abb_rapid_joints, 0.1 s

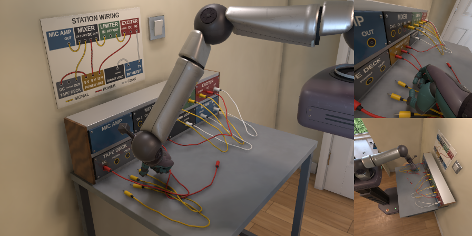R joints -16 91 34 71 80 -74 11, 567 206 27, 45 4 -89, 8 -100 0, 6, tips 17 32 106, 18 62 107, 7 44 74, -10 40 66, -21 39 59. Torso joints 849. Base. Camera -76 785 594, 61 -68 -41, -76 -65 -3
MoveAbsJ [-16.4,90.6,34.3,71.1,80.4,-73.8,11.0], vmax, fine, tool0;
g_MoveTo 5.7;
Set_thumb [17.5,32.2,106.2];
Set_index [18.0,62.1,107.2];
Set_middle [6.7,43.5,73.7];
Set_ring [-9.8,39.8,66.0];
Set_little [-21.5,39.2,59.1];
Set_torso [849.4];
Set_base [0.0,0.0,0.0];

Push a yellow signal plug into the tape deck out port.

MoveAbsJ [-16.3,92.3,33.6,68.6,79.7,-72.5,9.6], vmax, fine, tool0;
g_MoveTo 5.8;
Set_thumb [17.8,31.6,106.3];
Set_index [18.0,61.9,107.2];
Set_middle [6.7,43.6,73.9];
Set_ring [-9.8,39.8,66.1];
Set_little [-20.9,39.6,58.9];
Set_base [0.2,0.1,0.0];
